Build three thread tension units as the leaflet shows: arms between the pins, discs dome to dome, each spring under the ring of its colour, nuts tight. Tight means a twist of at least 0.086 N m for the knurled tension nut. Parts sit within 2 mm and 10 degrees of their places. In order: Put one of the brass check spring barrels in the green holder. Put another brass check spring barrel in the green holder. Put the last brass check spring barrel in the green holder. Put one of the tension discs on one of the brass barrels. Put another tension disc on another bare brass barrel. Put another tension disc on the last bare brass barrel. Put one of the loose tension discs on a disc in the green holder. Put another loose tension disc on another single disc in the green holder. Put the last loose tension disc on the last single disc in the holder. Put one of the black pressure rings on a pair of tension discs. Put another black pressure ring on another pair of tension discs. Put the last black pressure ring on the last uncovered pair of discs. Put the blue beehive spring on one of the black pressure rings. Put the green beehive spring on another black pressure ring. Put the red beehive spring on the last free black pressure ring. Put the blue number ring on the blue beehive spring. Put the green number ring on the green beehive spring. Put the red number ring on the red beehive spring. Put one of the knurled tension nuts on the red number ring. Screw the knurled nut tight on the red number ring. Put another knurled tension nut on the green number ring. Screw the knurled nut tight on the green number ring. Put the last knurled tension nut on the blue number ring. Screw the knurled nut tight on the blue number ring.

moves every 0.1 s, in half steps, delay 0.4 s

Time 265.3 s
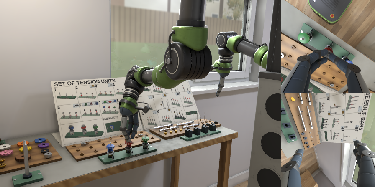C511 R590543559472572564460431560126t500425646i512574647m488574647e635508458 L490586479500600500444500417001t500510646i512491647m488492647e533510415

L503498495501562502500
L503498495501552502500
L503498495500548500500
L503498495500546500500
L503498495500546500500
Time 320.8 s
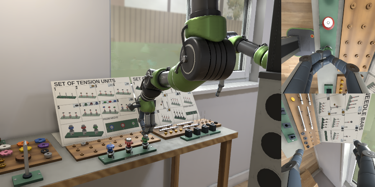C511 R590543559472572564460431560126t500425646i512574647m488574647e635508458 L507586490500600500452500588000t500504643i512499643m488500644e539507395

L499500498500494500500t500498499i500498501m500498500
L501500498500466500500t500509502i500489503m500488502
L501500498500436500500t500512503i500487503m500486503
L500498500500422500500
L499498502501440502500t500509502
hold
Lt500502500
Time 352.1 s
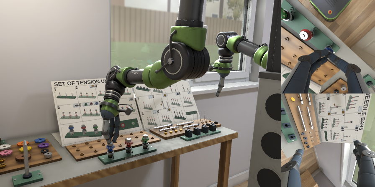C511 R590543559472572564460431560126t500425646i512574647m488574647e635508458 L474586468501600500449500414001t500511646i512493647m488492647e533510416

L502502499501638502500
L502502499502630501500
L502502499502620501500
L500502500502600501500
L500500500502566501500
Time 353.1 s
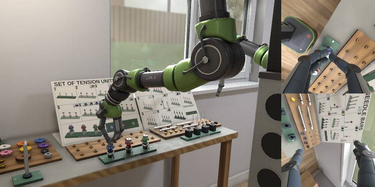C511 R590543559472572564460431560126t500425646i512574647m488574647e635508458 L474586468500600500414501551001t500510646i512492647m488492647e548507401

L500500500500500500500
hold
hold
hold
hold
hold
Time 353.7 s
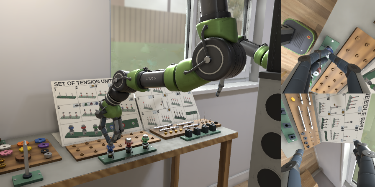C511 R590543559472572564460431560126t500425646i512574647m488574647e635508458 L474586468500600500415500552001t500510646i512492647m488492647e549507401

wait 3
Lt500480489i500515492m500516492
L501500502501492502500t500488494i500508496m500508495
L502502501500464500500t500499499i500498499m500499499
L502502501500432500500t500504500i500494500m500495500
L502500501500404500500t500505500i500494500m500494500
L500500500501384502500t500505501
L498500499501370502500t500505501m500498500
L498500499499362502500
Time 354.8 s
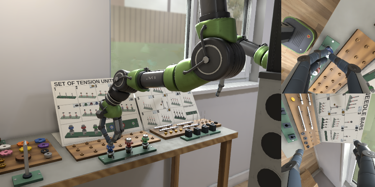C511 R590543559472572564460431560126t500425646i512574647m488574647e635508458 L474586468501600500406501533004t500511645i512490646m488490646e547507401

L498500499499358502500
L498498499498358501500
L499498498498360501500
L499498498498360499500i500501500
L501498498498378499500t500499500
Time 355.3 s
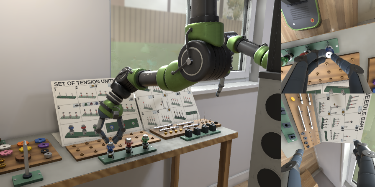C511 R590543559472572564460431560126t500425646i512574647m488574647e635508458 L474586468500600501411501455013t500516645i512486646m488487647e539509408

L501498498498420499500t500498500
L501498498498460499500
hold
hold
hold
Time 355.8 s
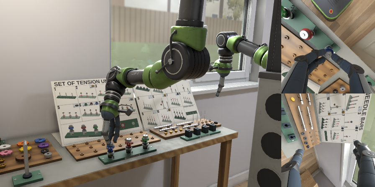C511 R590543559472572564460431560126t500425646i512574647m488574647e635508458 L474586468499600500478500403012t500516646i512487646m488487647e530510419

Lt500496500i500503500m500503500
L500498500500502500500t500494500i500504500m500505500
L500498500502506499500i500504500
L500498500502516499500t500494500i500505500m500505500
L502500499502550499500t500494499i500505500m500505500
L502502499500588500500t500499499i500505500m500505500
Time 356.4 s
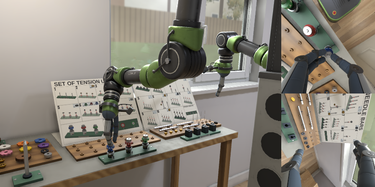C511 R590543559472572564460431560126t500425646i512574647m488574647e635508458 L474586468500600500483500401009t500514646i512488646m488488647e529509420

L502502499500618500500t500494497i500503498m500503498
L502502499500632500500t500486493i500508495m500509495
L499502498501638502500t500478489i500513493m500514492
L500500500501640502500t500477488i500515492m500516492
L502500499501640502500
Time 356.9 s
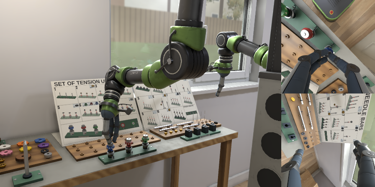C511 R590543559472572564460431560126t500425646i512574647m488574647e635508458 L474586468501600500455500411001t500511646i512493647m488493648e533510416

L502500499501638502500
L502500499502630501500
L502500499502620501500
L502500499502598501500
L501500502503564503500
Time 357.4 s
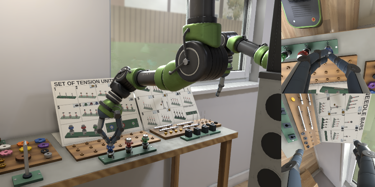C511 R590543559472572564460431560126t500425646i512574647m488574647e635508458 L474586468501600499401501483001t500510646i512492646m488492647e542508404

hold
hold
L501500502
hold
hold
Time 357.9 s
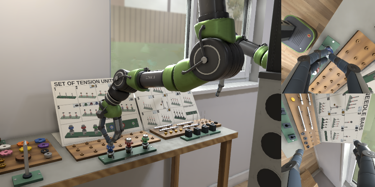C511 R590543559472572564460431560126t500425646i512574647m488574647e635508458 L474586468500600499413501549001t500510646i512492646m488492647e548507401

L501500502500498500500
L501500502500492500500t500483491i500512494m500512494
L502500501500464500500t500494497i500503498m500503498
L502500501500434500500t500503500i500496500m500496500
L502500501502404499500t500505500i500495500m500495500
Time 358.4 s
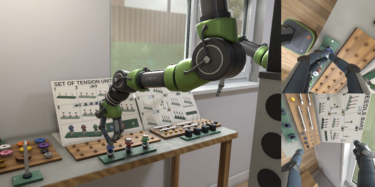C511 R590543559472572564460431560126t500425646i512574647m488574647e635508458 L474586468500600499414500551001t500510646i512492646m488492647e549507401

L500500500501384502500t500506500i500494500m500494500
L499500498501370502500i500496500
L498500499499362502500t500504500i500499500m500498500
L498498499499360502500
L498498501498358501500
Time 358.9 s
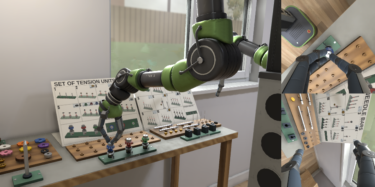C511 R590543559472572564460431560126t500425646i512574647m488574647e635508458 L474586468501600500400501510008t500513645i512488646m488488647e544508402

L498498501498360501500t500500501
L500498500498360499500t500498500
L499496498498380499500
L499496498498420499500t500498500
hold
